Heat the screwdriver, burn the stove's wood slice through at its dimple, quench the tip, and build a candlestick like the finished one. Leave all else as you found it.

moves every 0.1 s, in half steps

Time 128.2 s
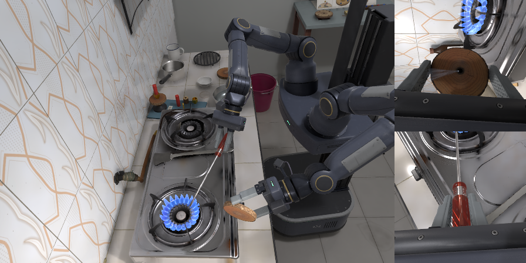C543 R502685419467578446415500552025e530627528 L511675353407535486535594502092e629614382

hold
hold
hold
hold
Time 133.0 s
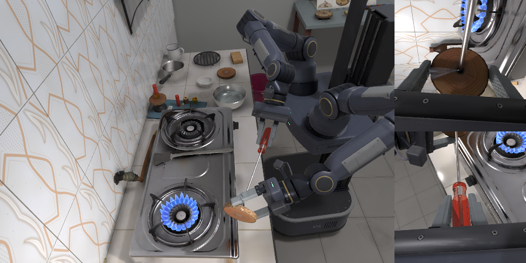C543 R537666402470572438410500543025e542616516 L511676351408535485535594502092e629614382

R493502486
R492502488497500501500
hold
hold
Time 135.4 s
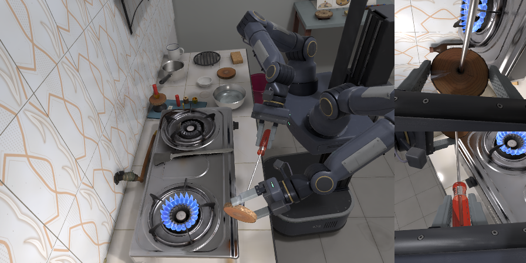C543 R536666401471572437409500542025e542616515 L511676351407535485535594502092e629614382

R495500496
hold
hold
hold
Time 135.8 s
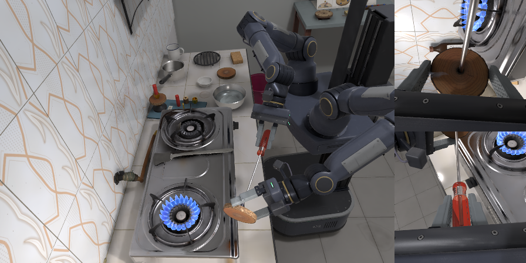C543 R536666401471572437409500542025e542616515 L511676351408535485535594502092e629614381

hold
hold
hold
hold
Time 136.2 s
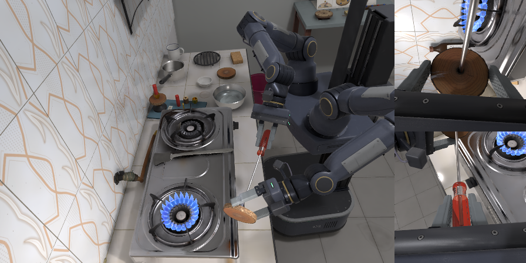C543 R536666401471572437409500542025e542616515 L511676351408535485535594502092e629614381

hold
hold
hold
hold
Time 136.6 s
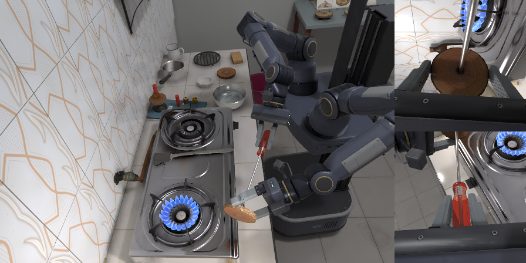C543 R536666401471572437409500542025e542617515 L511676352407535485535594502092e629614382

hold
hold
hold
hold
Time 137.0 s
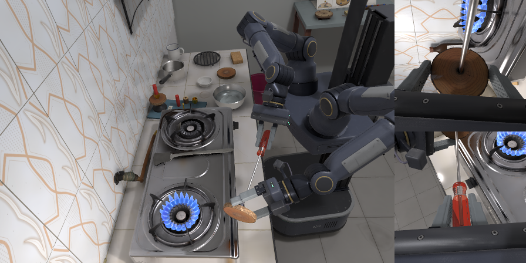C543 R536666401471572437409500542025e542616515 L511676352407535485535594502092e629614382

hold
hold
hold
hold
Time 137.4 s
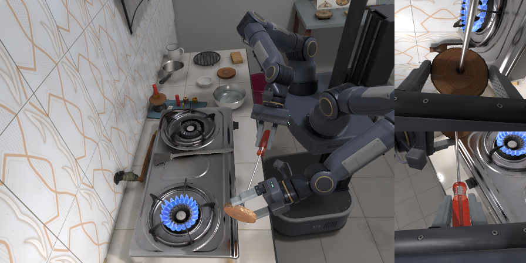C543 R536666401471572437409500542025e542616515 L511676352407535485535594502092e629614382

hold
hold
hold
hold
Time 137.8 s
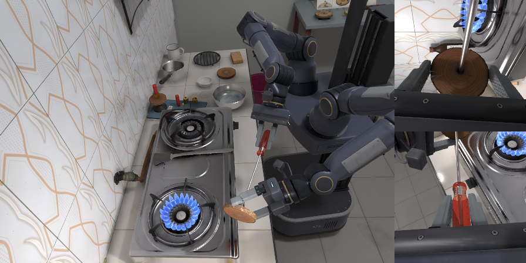C543 R536666401471572437409500542025e542616515 L511676352407535485535594502092e629614382

hold
hold
hold
hold
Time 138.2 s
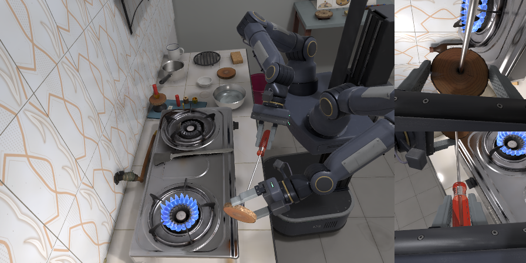C543 R536666401471572437409500542025e542616515 L511676352407535485535594502092e629614382

hold
hold
hold
hold
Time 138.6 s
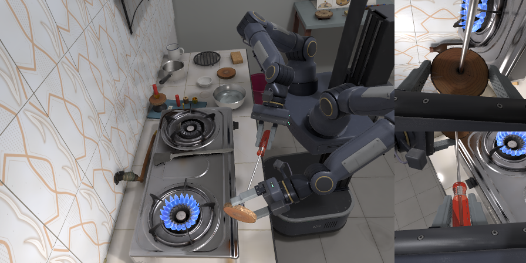C543 R536666401471572437409500542025e542617515 L511676352407535485535594502092e629614382

hold
hold
hold
hold
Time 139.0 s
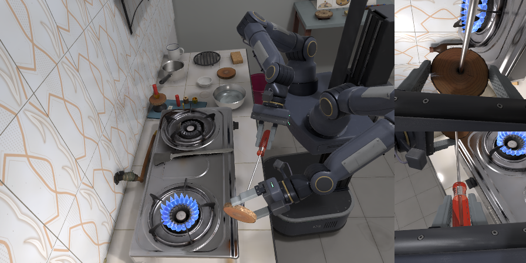C543 R536666401471572437409500542025e542617515 L511676352407535485535594502092e629614382

hold
hold
hold
hold
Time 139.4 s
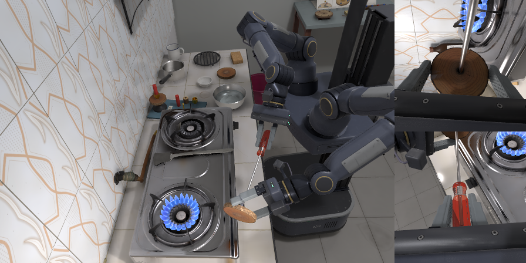C543 R536666401471572437409500542025e542617515 L511676352407535485535594502092e629614382

hold
hold
hold
hold
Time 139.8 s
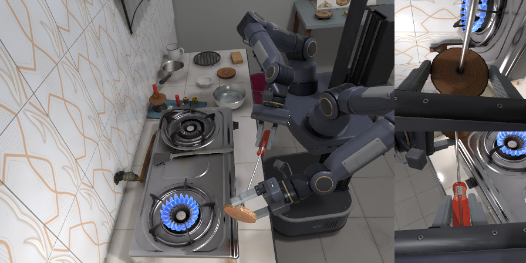C543 R536666401471572437409500542025e542617515 L511676352407535485535594502092e629614382

hold
hold
hold
hold
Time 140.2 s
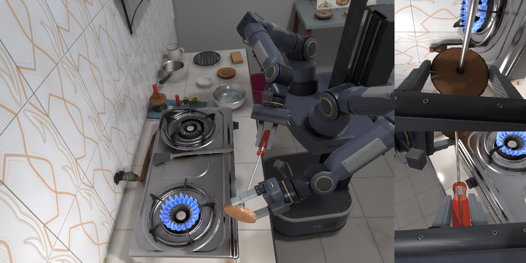C543 R536666401471572437409500542025e542617515 L511676352407535485535594502092e629614382

hold
hold
hold
hold
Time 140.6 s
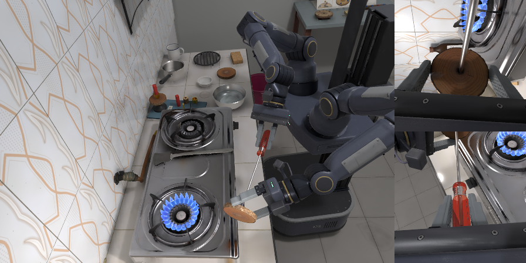C543 R536666401471572437409500542025e542617515 L511676352407535485535594502092e629614382

hold
hold
hold
hold
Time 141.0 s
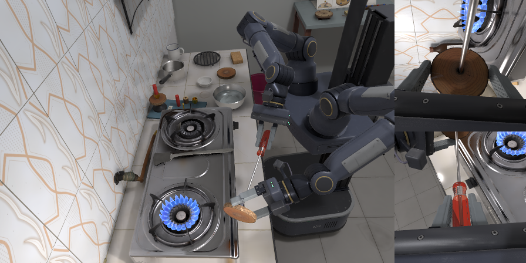C543 R536666401471572437409500542025e542617515 L511676352407535485535594502092e629614382

hold
hold
hold
R505496515
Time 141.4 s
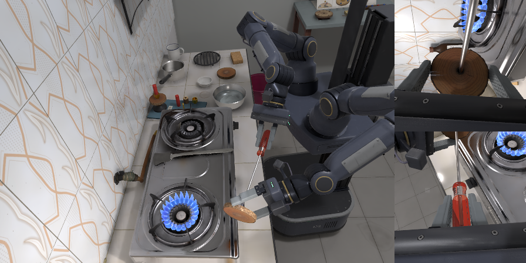C543 R536666401471572437409500542025e542617515 L511676352407535485535594502092e629614382

R513492531
R519490547
R517490553
R494496556503502499500
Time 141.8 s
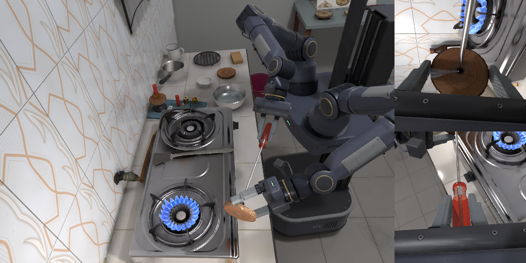C543 R538665409470572437410500543025e542612523 L511675353407535486535594502092e629613382

R466506551505504498500e481506540
R437518545505506498500
R419526537505506498500
R413526535505508498500
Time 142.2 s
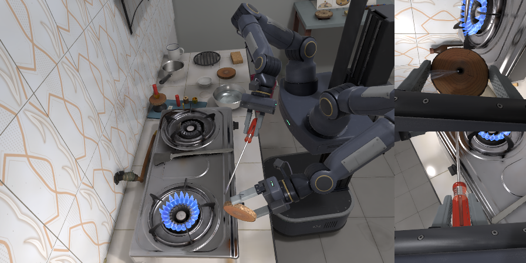C543 R526669419469575441411500546025e537615531 L511675353407535486535594502092e629614382

R415526531505508498500
R422528526503508497500
R433534515503506497500
R451538497
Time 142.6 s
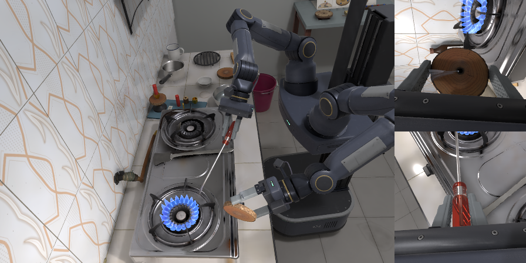C543 R508676424468578446414500551025e532621534 L511675353407535486535594502092e629613382

R468542484
R482536481499502502500
R489528485
R497512492
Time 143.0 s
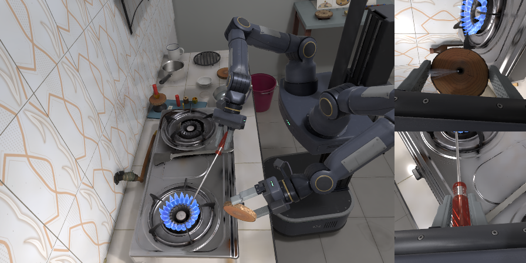C543 R503684420467578446414500552025e530627529 L511675353407535486535594502092e629613382

R500502500
hold
hold
hold
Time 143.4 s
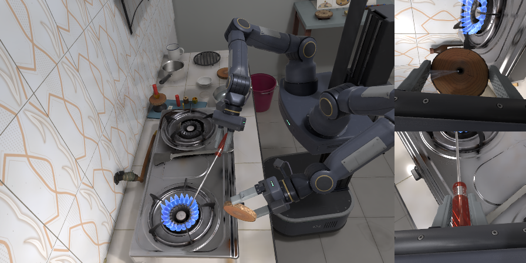C543 R502685419467578446414500552025e530627528 L511675353407535486535594502092e629613382

hold
hold
hold
hold
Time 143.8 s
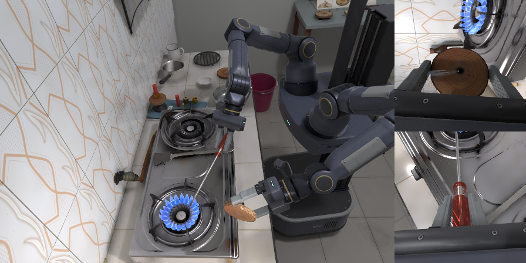C543 R502685419467578446414500552025e530627528 L511675353407535486535594502092e629613382

hold
hold
hold
hold
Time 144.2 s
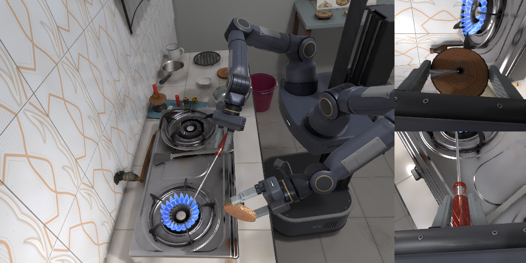C543 R502685419467578446414500552025e530627528 L511675353407535486535594502092e629613382

hold
hold
hold
hold
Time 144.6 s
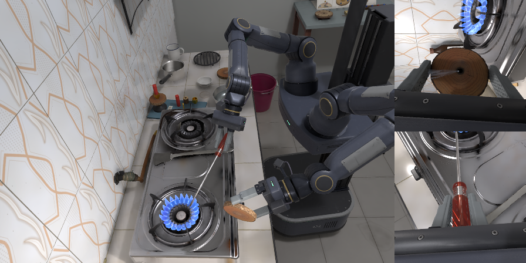C543 R502685419467578446414500552025e530627528 L511675353407535486535594502092e629613382

hold
hold
hold
hold
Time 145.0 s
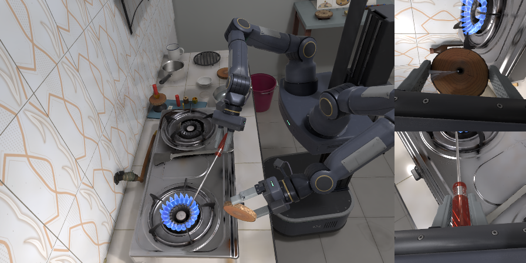C543 R502685419467578446414500552025e530627528 L511675353407535486535594502092e629613382

hold
hold
hold
hold
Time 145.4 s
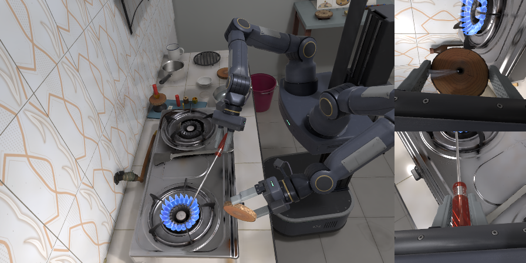C543 R502685419467578446414500552025e530627528 L511675353407535486535594502092e629613382

hold
hold
hold
hold
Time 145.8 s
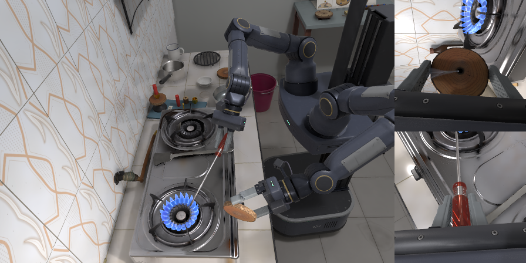C543 R502685419467578446414500552025e530627528 L511675353407535486535594502092e629613382

hold
hold
hold
hold
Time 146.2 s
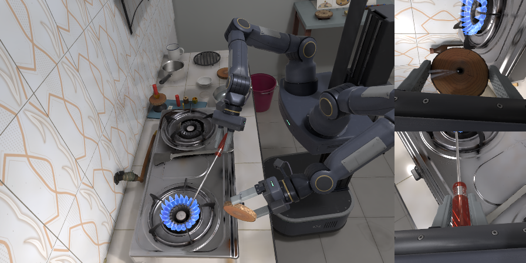C543 R502685419467578446414500552025e530627528 L511675353407535486535594502092e629613382

hold
hold
hold
hold
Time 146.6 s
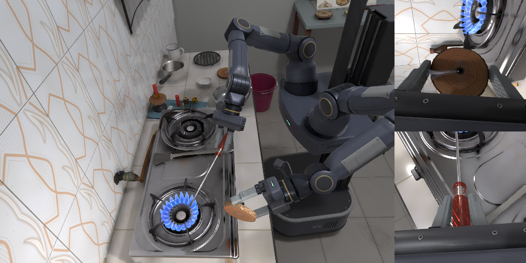C543 R502685419467578446414500552025e530627528 L511675353407535486535594502092e629613382

hold
hold
hold
hold
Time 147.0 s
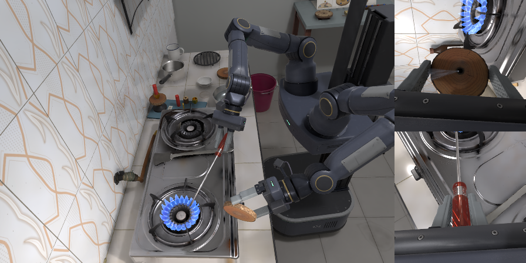C543 R502685419467578446414500552025e530627528 L511675353407535486535594502092e629613382

hold
hold
hold
hold
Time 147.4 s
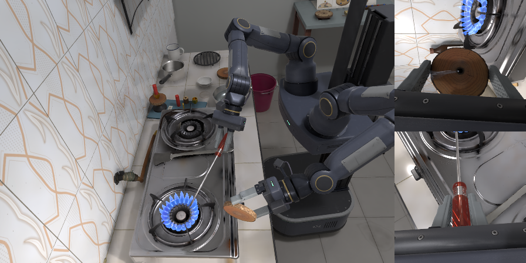C543 R502685419467578446414500552025e530627528 L511675353407535486535594502092e629613382

hold
hold
hold
hold
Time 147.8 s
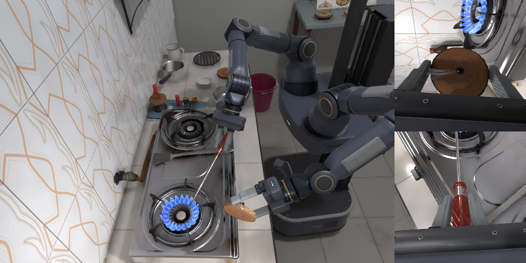C543 R502685419467578446414500552025e530627528 L511675353407535486535594502092e629613382

hold
hold
hold
hold
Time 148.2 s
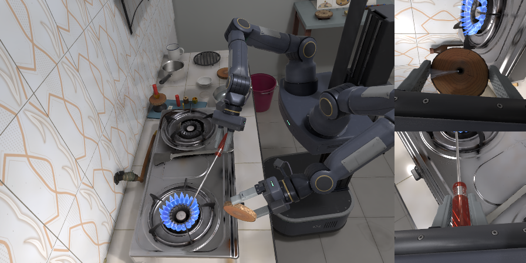C543 R502685419467578446414500552025e530627528 L511675353407535486535594502092e629613382

hold
hold
hold
hold
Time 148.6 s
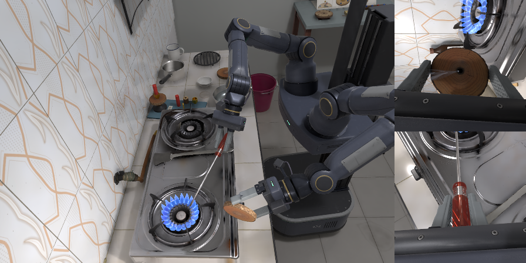C543 R502685419467578446414500552025e530627528 L511675353407535486535594502092e629613382

hold
hold
hold
hold
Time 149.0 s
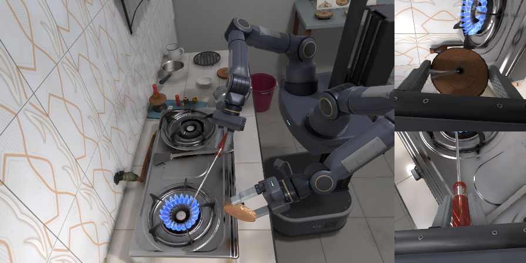C543 R502685419467578446414500552025e530627528 L511675353407535486535594502092e629613382

hold
hold
hold
hold
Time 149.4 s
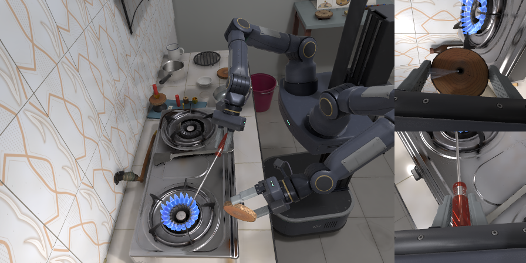C543 R502685419467578446414500552025e530627528 L511675353407535486535594502092e629613382

hold
hold
hold
hold
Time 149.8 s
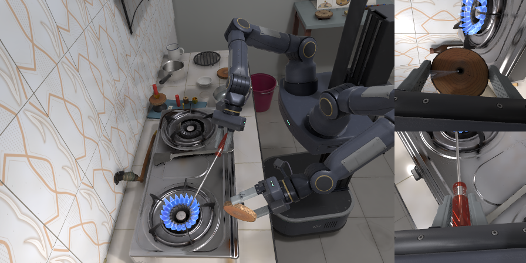C543 R502685419467578446414500552025e530627528 L511675353407535486535594502092e629613382

hold
hold
hold
hold
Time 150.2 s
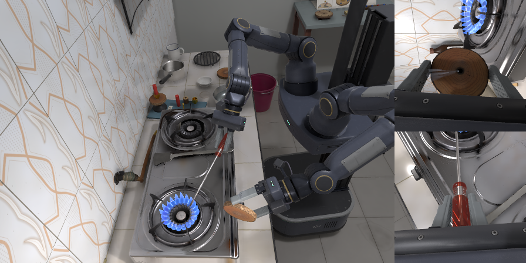C543 R502685419467578446414500552025e530627528 L511675353407535486535594502092e629613382

hold
hold
hold
hold
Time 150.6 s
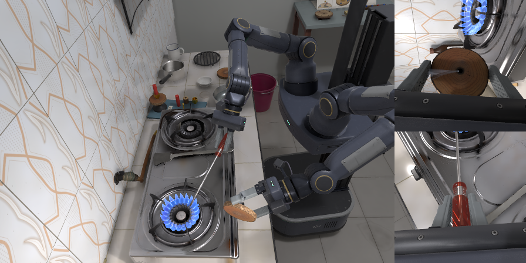C543 R502685419467578446414500552025e530627528 L511675353407535486535594502092e629613382

hold
hold
hold
hold
